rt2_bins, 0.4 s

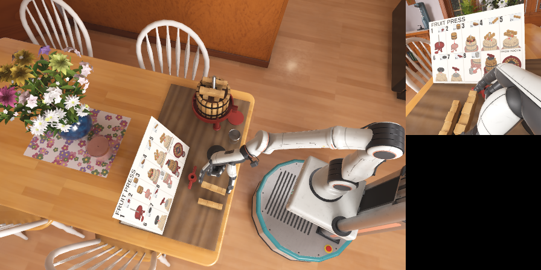R 528 286 853, -7 70 -71, 99 13 2, 71, tips 21 2 177, 21 128 178, 9 62 95, -14 58 85, -30 57 76. Base. Camera 429 574 2086, 19 -35 -92, -88 -47 0

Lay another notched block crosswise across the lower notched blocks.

0 146 94 193 133 126 86 149 128 129 128 128 128 128 128 129 125 128 129 125 128 129 127 128 128 128
